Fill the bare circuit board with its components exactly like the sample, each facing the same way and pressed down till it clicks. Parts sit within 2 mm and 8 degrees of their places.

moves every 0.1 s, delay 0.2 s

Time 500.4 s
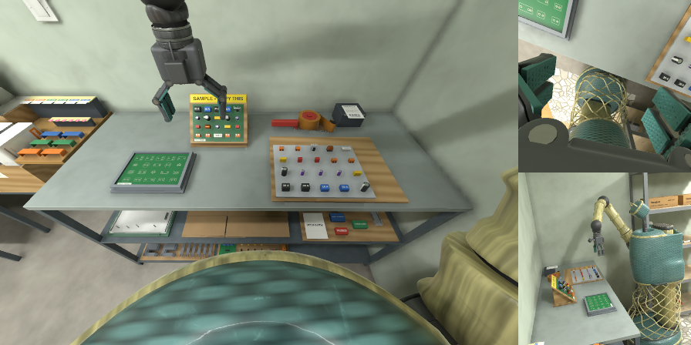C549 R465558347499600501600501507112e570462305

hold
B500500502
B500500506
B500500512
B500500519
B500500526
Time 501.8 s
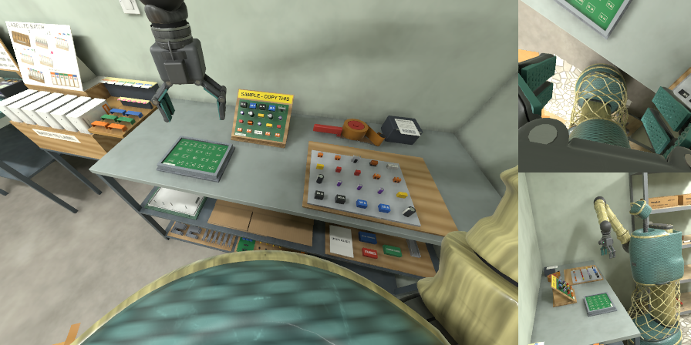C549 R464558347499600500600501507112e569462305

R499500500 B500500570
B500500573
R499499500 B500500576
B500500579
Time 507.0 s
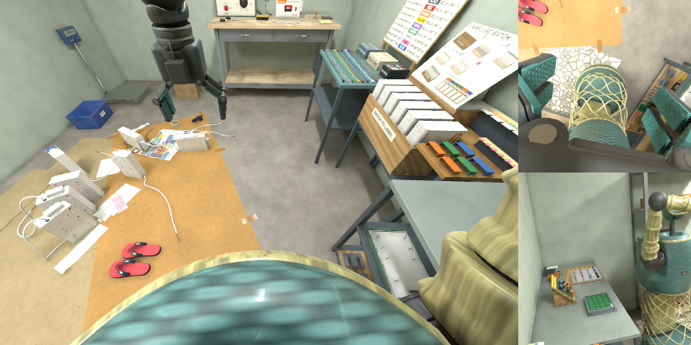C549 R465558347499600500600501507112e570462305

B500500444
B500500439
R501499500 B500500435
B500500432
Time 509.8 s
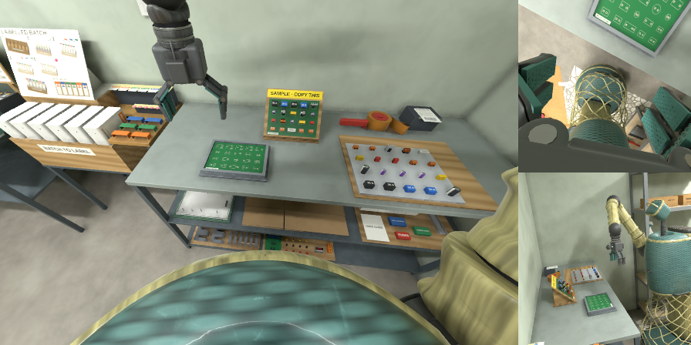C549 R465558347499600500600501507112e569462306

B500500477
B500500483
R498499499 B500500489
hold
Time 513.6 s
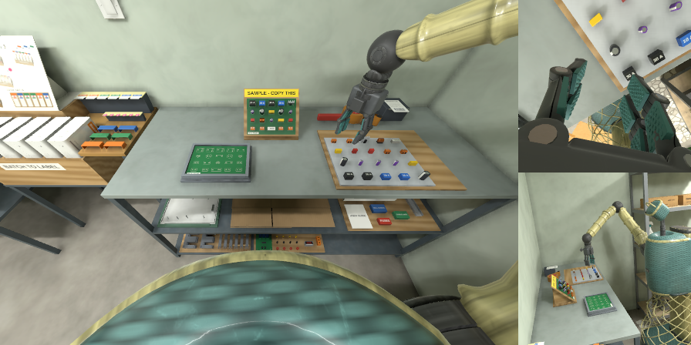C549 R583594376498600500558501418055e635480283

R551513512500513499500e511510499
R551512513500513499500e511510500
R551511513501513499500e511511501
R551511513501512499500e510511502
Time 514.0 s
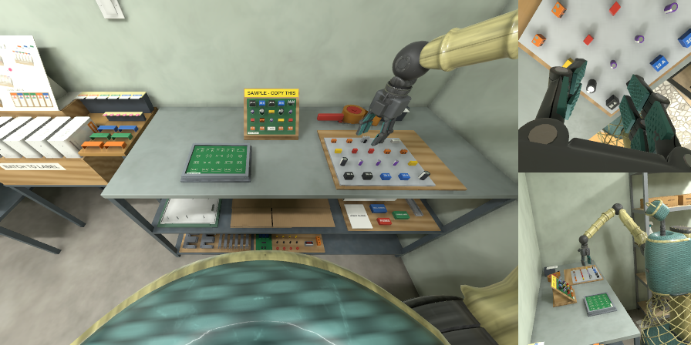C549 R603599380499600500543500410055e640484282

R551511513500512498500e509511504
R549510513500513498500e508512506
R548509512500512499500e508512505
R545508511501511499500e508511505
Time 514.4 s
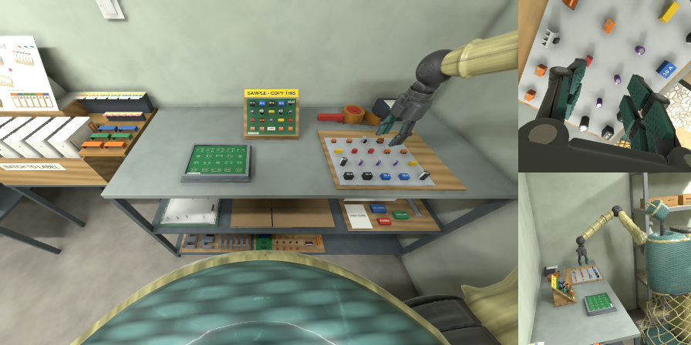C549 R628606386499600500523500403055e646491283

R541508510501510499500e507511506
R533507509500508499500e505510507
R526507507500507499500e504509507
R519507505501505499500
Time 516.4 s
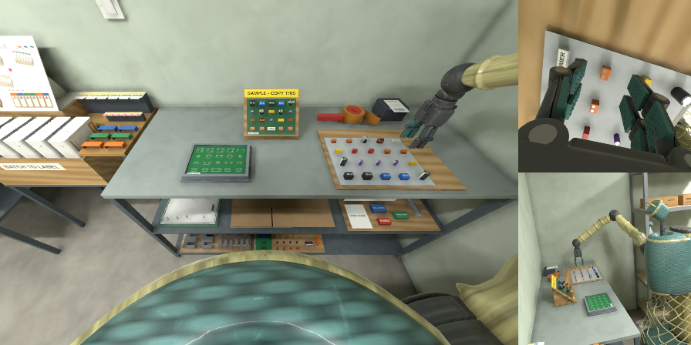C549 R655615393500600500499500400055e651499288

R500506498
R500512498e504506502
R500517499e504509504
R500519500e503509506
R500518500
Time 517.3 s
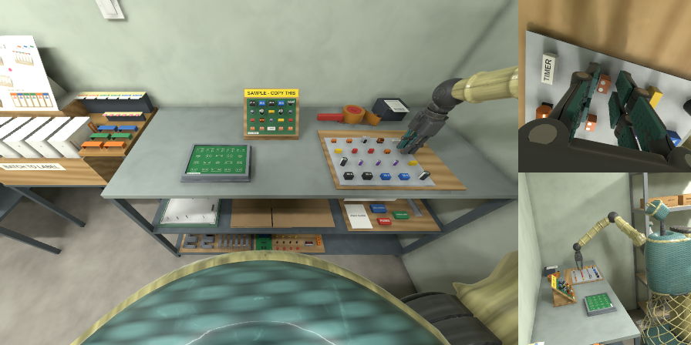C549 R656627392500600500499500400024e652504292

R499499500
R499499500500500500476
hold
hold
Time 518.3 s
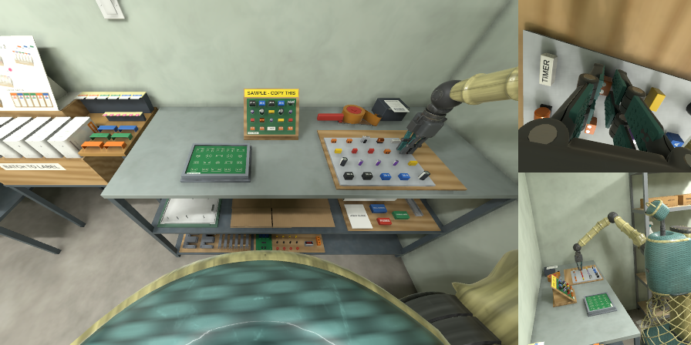C549 R655627392500600500499500400013e652504292

R496480500e499493492
R489478499e497490492
R482478497e493486493
R474479495e490483494
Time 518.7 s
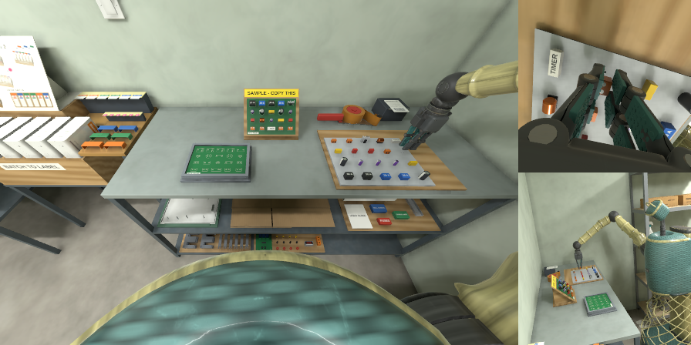C549 R654619392500600500499500400013e651500289

R466483494500500500500e487483496
R457489494e484483500
R450495493e482483504
R446498492e481483507
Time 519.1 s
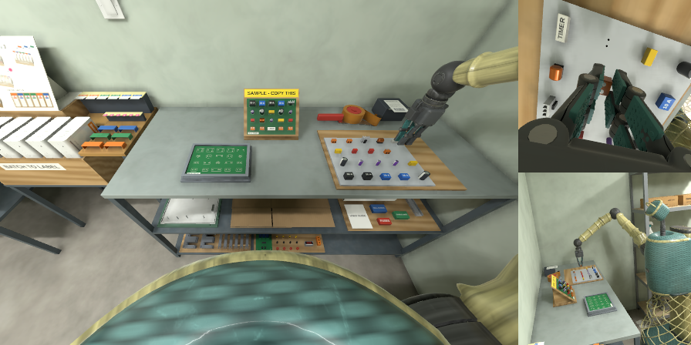C549 R639612390500600500499500400013e645492287

R445499492e480484508
R445500492e478485509
R445500492e477486510
R445500492e476486511
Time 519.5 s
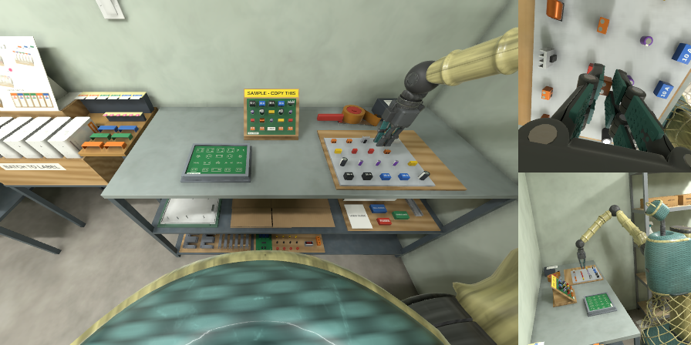C549 R615612387501600500499500400013e635484291

R444499493e474486512
R444499493e473487513
R445500492e472488513
R445500492e471489513
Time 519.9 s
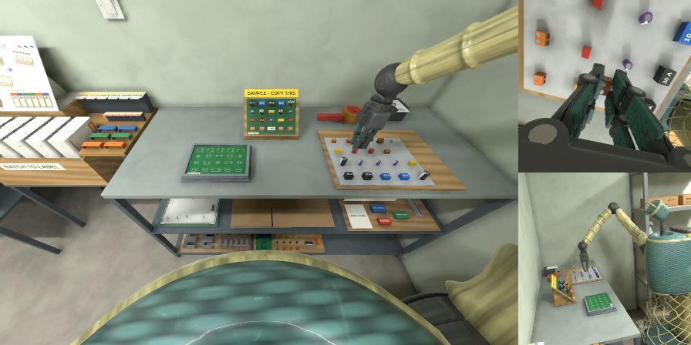C549 R594612384501600500499500400013e626479295

R445499493e469490513
R444499493e468490513
R444500493e467491513
R445500492e466492512
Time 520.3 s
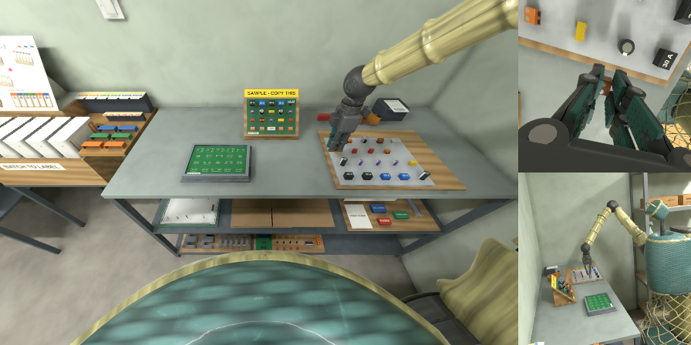C549 R567612380501600500499500400013e608472303

R445499492e466493511
R445499492e465494511
R445500492e464495511
R445500493e464496511
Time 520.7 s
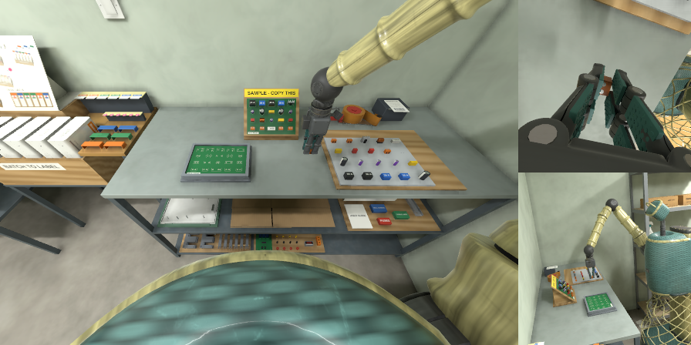C549 R543612376501600500499500400013e591469308

R444499493e463497510
R444499492e463498508
R445499492e463499507
R446499493e463500507
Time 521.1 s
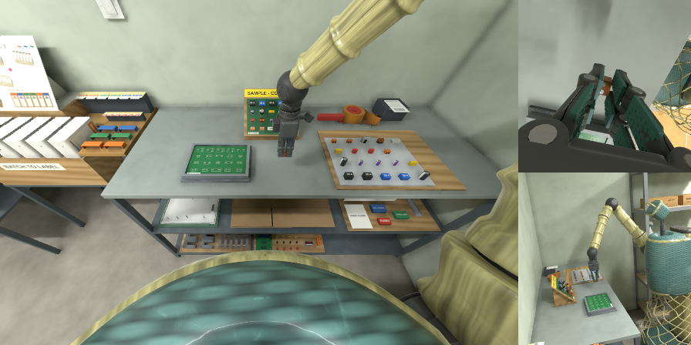C549 R522612373501600500499500400013e578467312

R447500493e464501507
R450500494e467502505
R456500494e471503504
R463500495e476503503
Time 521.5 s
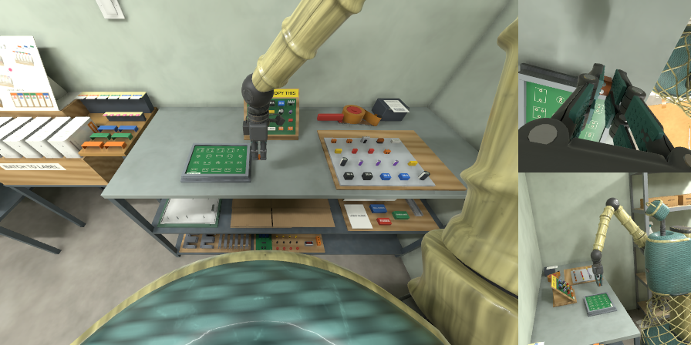C549 R496612369501600500499500400013e556467315

R470502497e480503503
R479503498e486503503
R486503498e490502503
R492503499e494502502
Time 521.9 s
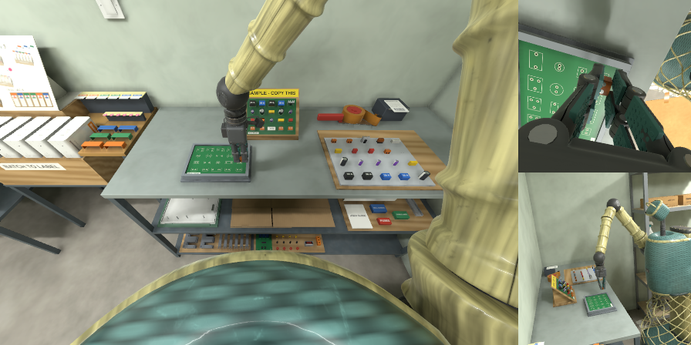C549 R484613368501600500499500400013e548468316

R496503500e497502502
R499502500
hold
R500500500
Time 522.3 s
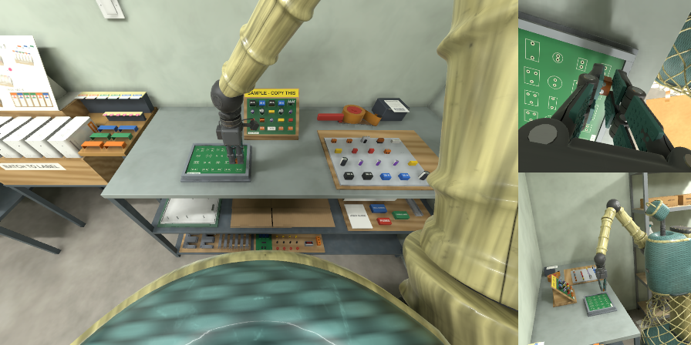C549 R481614367500600500499500400013e545470317

R500500500
hold
hold
hold
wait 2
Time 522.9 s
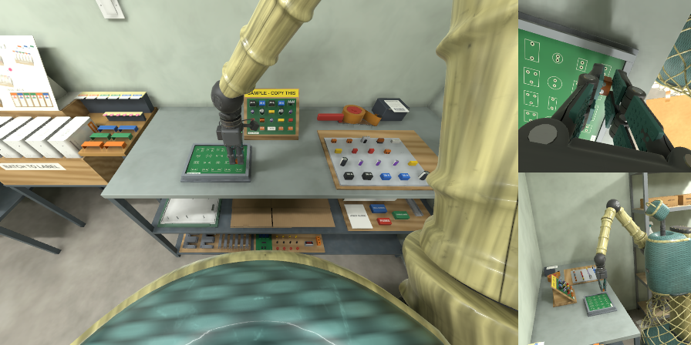C549 R481615368500600500499500400013e545470317

hold
hold
R500500500
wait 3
R501505500
R502511500
R501514500
R500514500
R501511500
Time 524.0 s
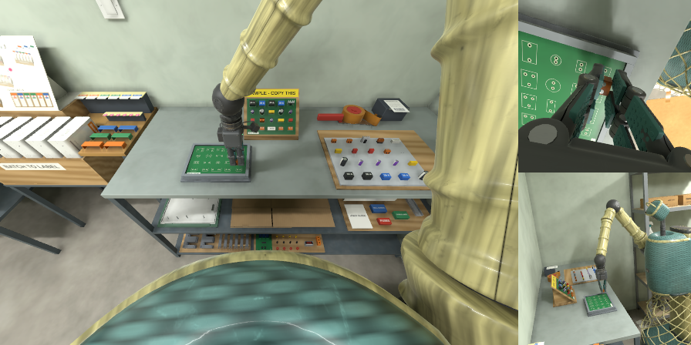C549 R481617368500600500499500400013e543471318

R501508500
R500507500
R499506500e498503504
Re500502503
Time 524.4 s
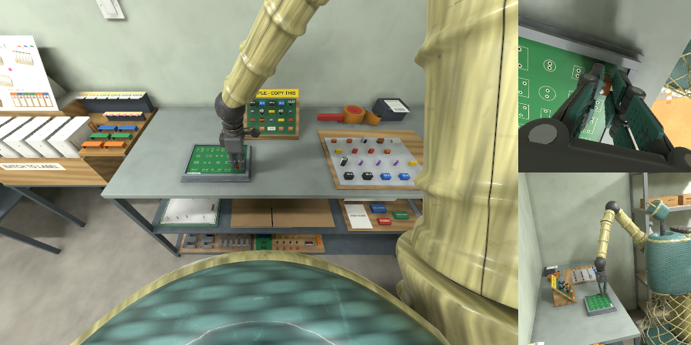C549 R482623368500600500499500400013e540473321

hold
hold
hold
R500504499
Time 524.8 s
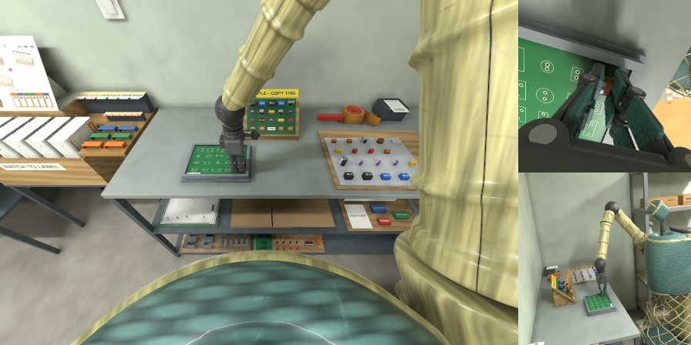C549 R482624368500600500499500400013e540474322

R500507499
R500511499
R500513500500500500500
hold
R500511500
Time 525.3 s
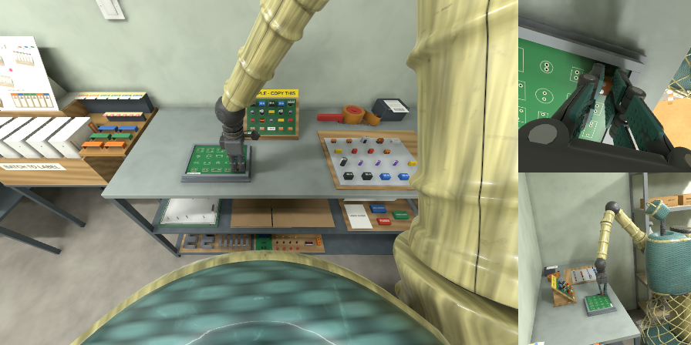C549 R481625368500600501499501400013e539474322

R500507500
R500502500
R500499500e505501501
R500496500e506500501
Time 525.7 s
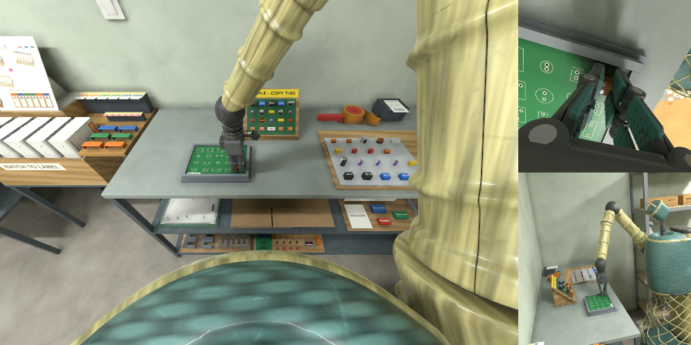C549 R482624368500600501499501400013e539473321

hold
R500497500
hold
hold
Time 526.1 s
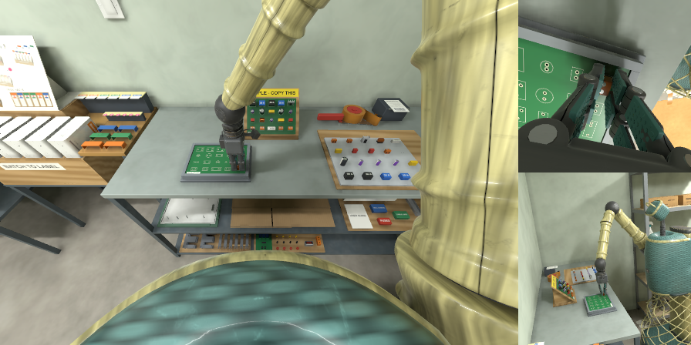C549 R482623368500600500499500400013e541473321

R500501500
R500503500500500500510
R500503500500500500506
hold
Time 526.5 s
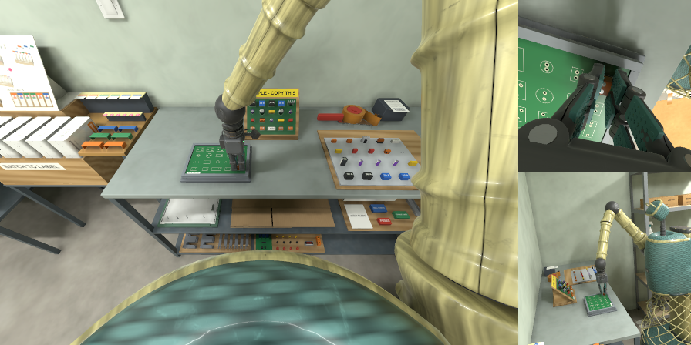C549 R482624368500600500499500400013e540474322

hold
R500499499
R499496499
R499493500
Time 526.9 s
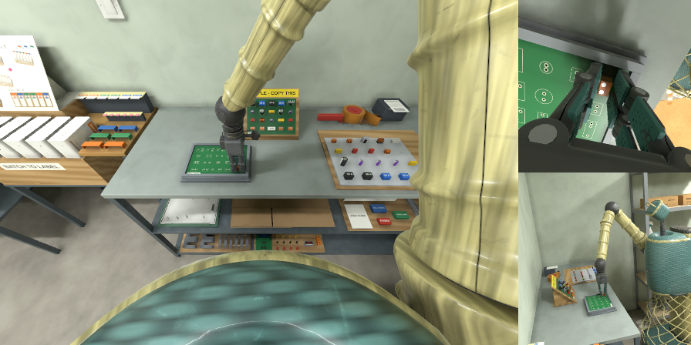C549 R482624368500600500499500400020e540474322

R499488500
R500484500
R504482501
R509482502500500500509e517493493
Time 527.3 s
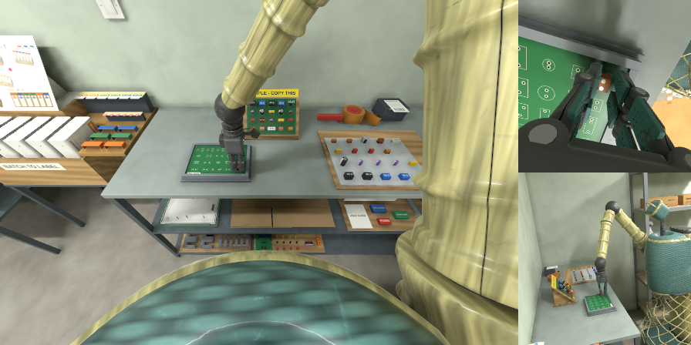C549 R482621368500600500499500400020e542471319

R516484503e523493494
R524486505e525494494
R533490506e529495495
R541495507e532497497
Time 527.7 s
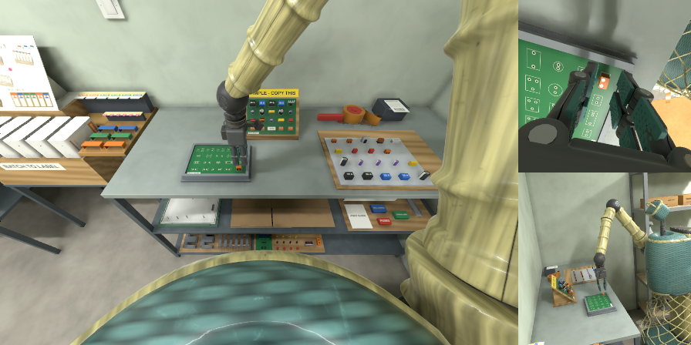C549 R487613369500600500499500400029e551468316

R548499509e535498497
R551500510e537500496
R551499510e537501495
R552499509e537501494
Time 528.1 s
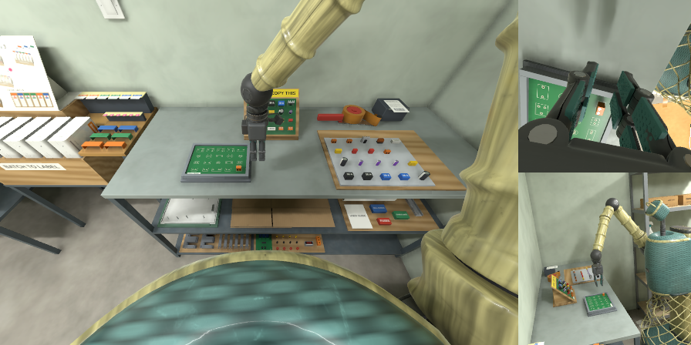C549 R503612372500600500499500400029e563468315

R553499509e537502493
R553499509e537503492
R552499510e536504492
R552499510e534505491
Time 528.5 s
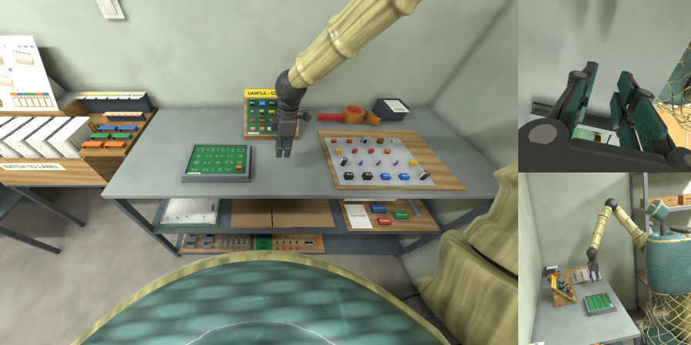C549 R529612376499600500499500400029e585469311

R552499510e534506490
R552499510e534507490
R552499510e532507490
R552498510e531508489
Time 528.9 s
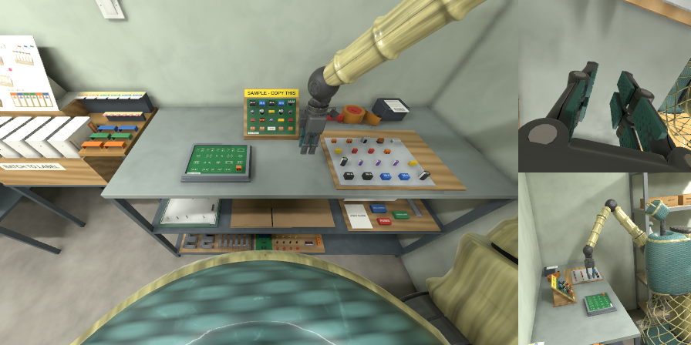C549 R552612380499600500499500400029e602472307

R552498510e531509488
R552499510e530510489
R552499510e528511489
R552498510e527511489
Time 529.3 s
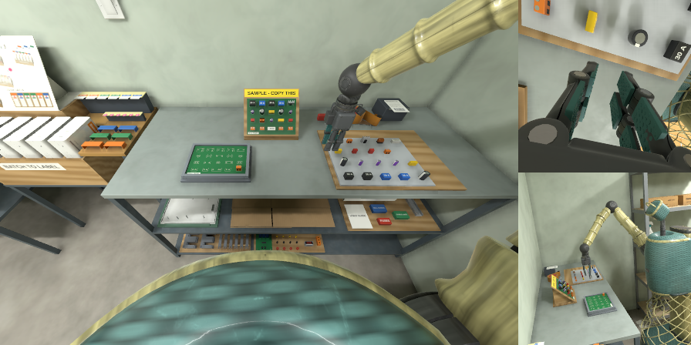C549 R575612385499600500499500400029e617477302

R551498509e526512490
R550499509e524512491
R546499509e521512493
R541500509e517511494
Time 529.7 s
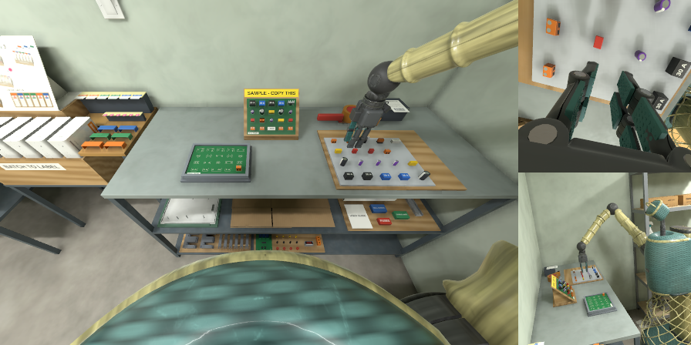C549 R596612388499600500499500400029e626481298

R534502507e513510497
R527505505e510509499
R519506504e507507502
R513509502e505507503
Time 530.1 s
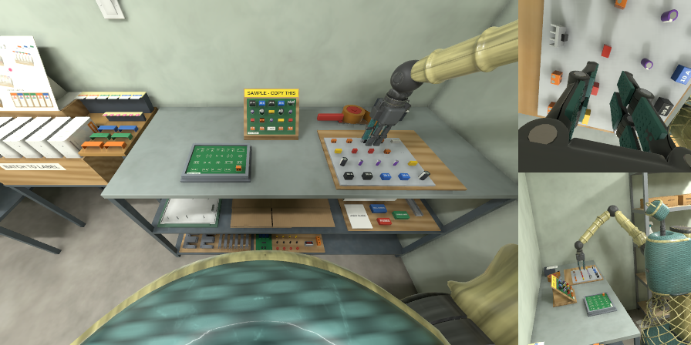C549 R615613392499600500499500400029e636488295

R507509502
R503508501
R500505500
R499503499
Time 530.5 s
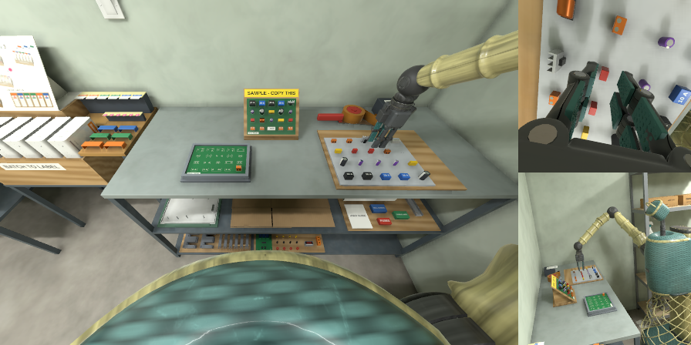C549 R620617393500600500499500400029e638490296

R498501500
hold
hold
hold
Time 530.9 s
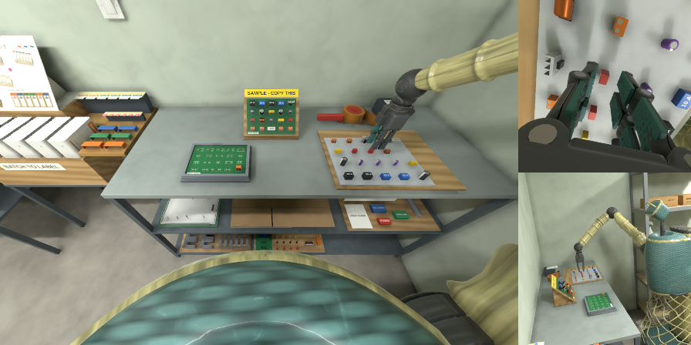C549 R620619393500600500499500400029e638490297

R500505500500500500494
R500511500
R500515500500499500500e503507507
R500514500e503508506
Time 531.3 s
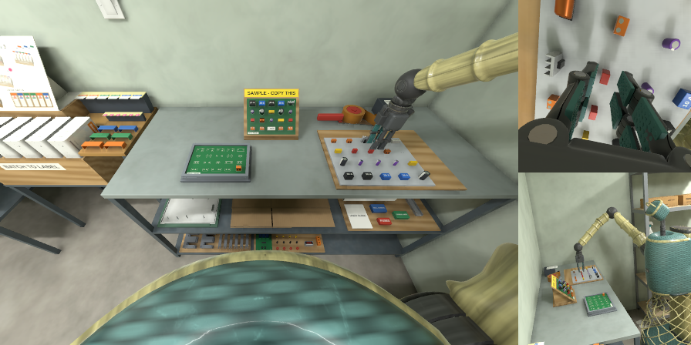C549 R621620393500600500499500400028e638491298

R500510500e501505505
R500505499e501503503
hold
R499500500
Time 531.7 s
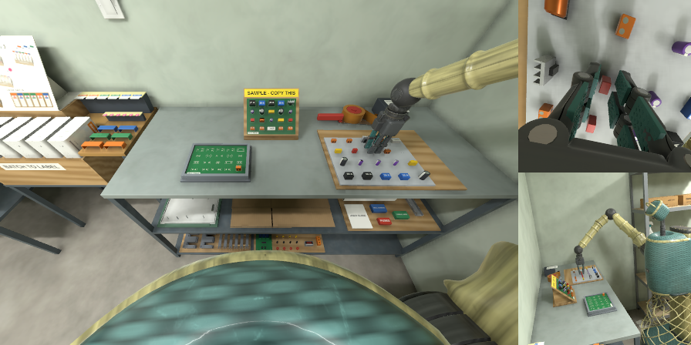C549 R621626393500600500500500400023e638494301

R499500501500500500478
R499499500
hold
hold
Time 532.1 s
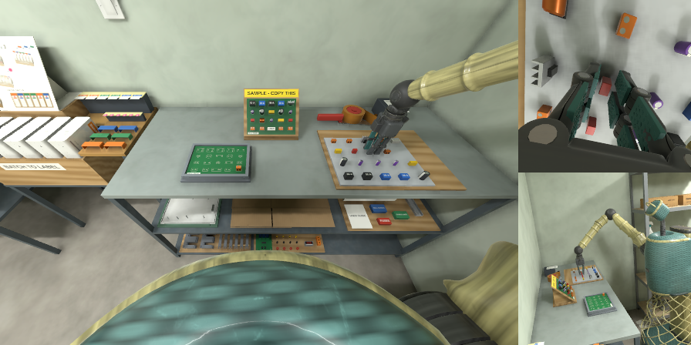C549 R621627393500600500500500400022e638494301

R500499500
hold
hold
R499499500
R499499499
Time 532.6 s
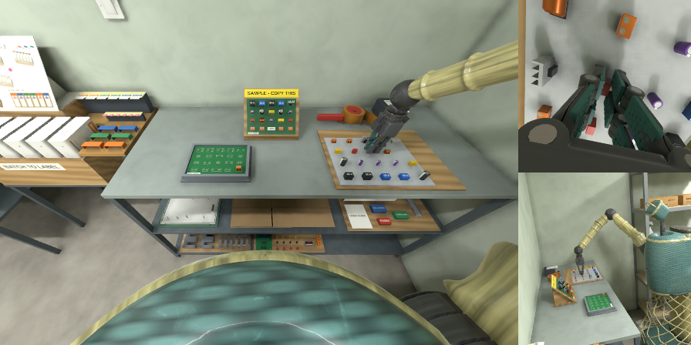C549 R621627393500600500500500400011e638494301

R500498499
R500495500
R499491501
R498485500
R496480499e498492491
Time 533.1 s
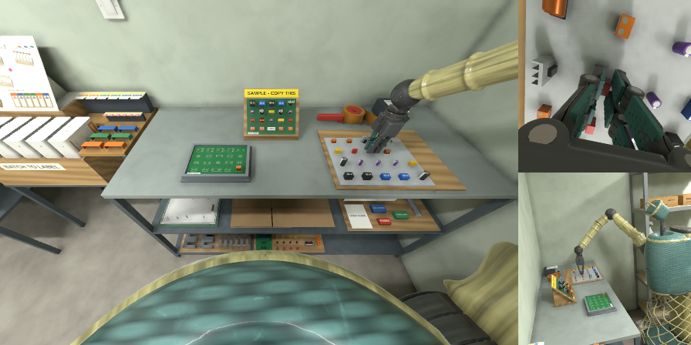C549 R621626393500600500500500400011e638493300

R490476498e496490491
R482476498e492488493
R474479497e488486496
R466483496e484485499
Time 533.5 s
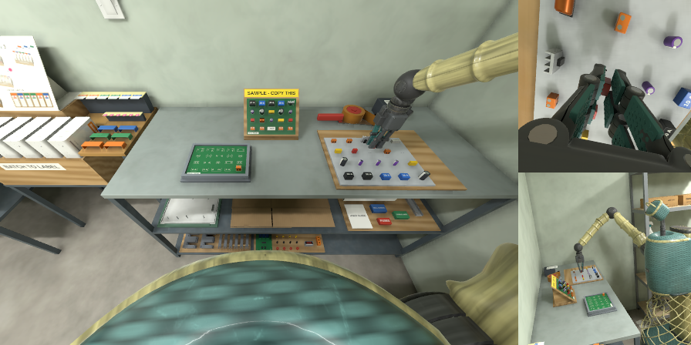C549 R618617393500600500500500400011e636488297

R456489495e479485505
R450495494e476486509
R446498493e474487511
R445499493e472488512
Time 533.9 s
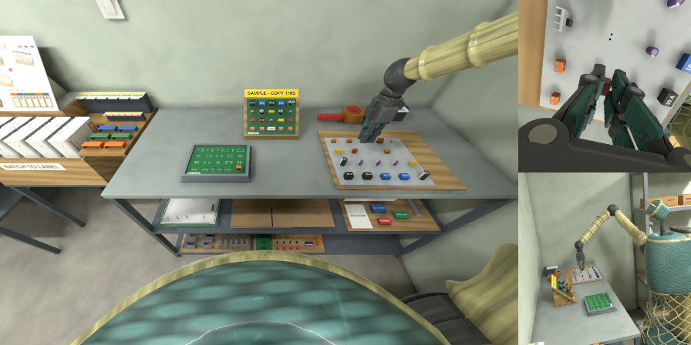C549 R601611391500600500500500400011e627482298

R445500494e471489513
R445500494e470490513
R444500494e469491514
R444499494e468492513
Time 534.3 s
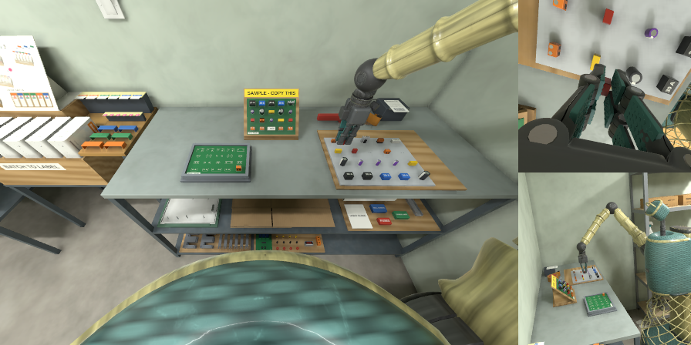C549 R577610388501600500500500400011e613476304

R445499494e467492512
R445500493e466493512
R445500494e465494512
R445499494e465495511
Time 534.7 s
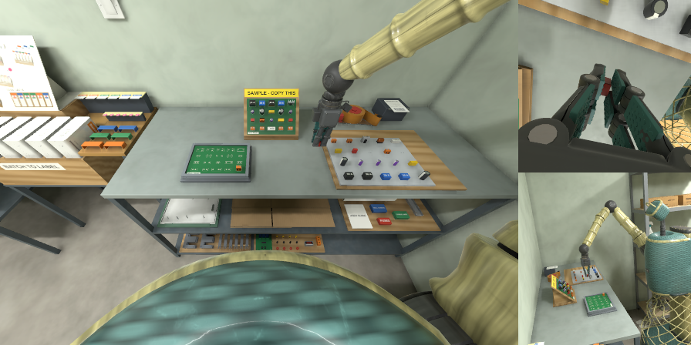C549 R553610385501600500500500400011e597472310

R444499494e464496510
R444500494e463498510
R445500494e464499509
R445499494e464499508
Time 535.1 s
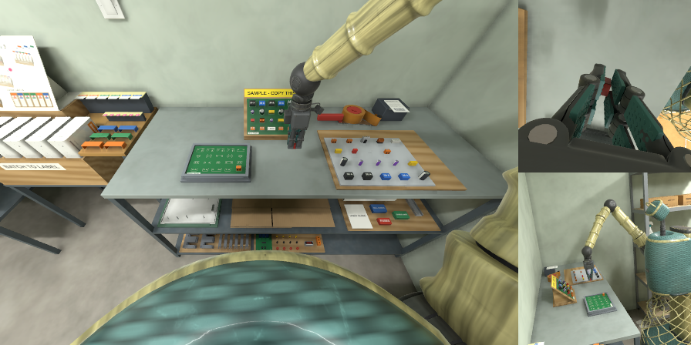C549 R529610382501600500500500400011e579470315

R445499494e463500508
R447499494e464501507
R451500495e467502505
R457500496e471503504
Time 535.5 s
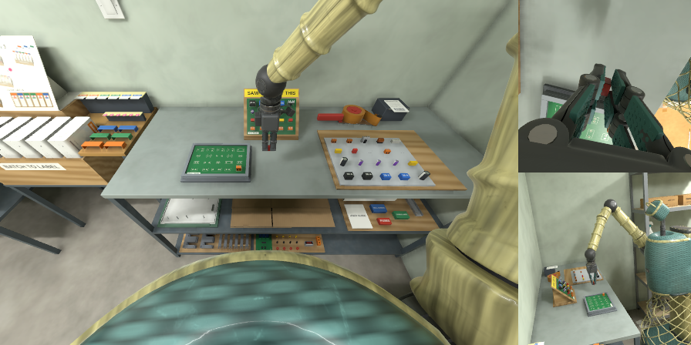C549 R508610380501600500500500400011e566470318

R464501496e476504504
R471503497e480504504
R479505497e485504504
R486504498
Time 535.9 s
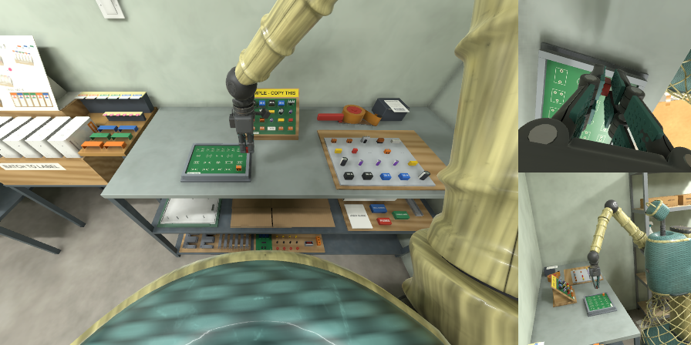C549 R489611378501600500500500400011e552471320

R492504499
R497504500
R499504500
R500503500
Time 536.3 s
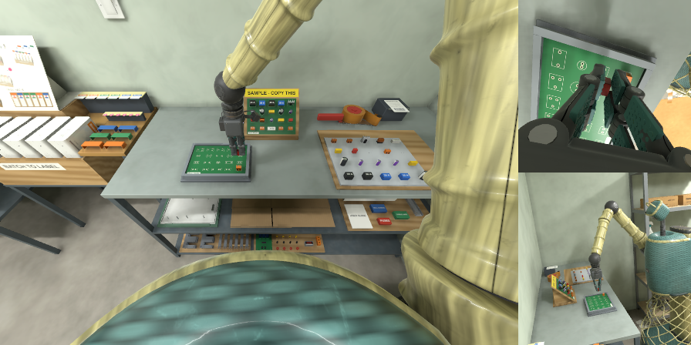C549 R482613377500600500500500400011e546472321

hold
R501499500
hold
hold
